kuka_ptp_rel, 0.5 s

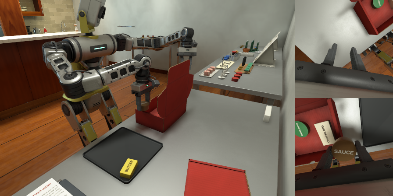R joints 74 22 -73 92 75 -101 67, 453 -62 919, 0 0 -100, -1 -100 0, 56. L joints 74 64 -56 90 92 -97 -26, 478 351 1012, 13 -23 -97, -77 -63 4, 35. Torso joints 397. Base. Camera 904 -662 1301, -53 74 -42, 82 57 -1

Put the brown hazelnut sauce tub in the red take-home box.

R: PTP_REL {A1 1.03, A2 -19.86, A3 -3.14, A4 -16.08, A5 -3.22, A6 2.31, A7 4.23}
R: GRIP(53.5)
L: PTP_REL {A1 -0.08, A2 0.00, A3 -0.03, A4 0.05, A5 -0.04, A6 0.09, A7 0.03}
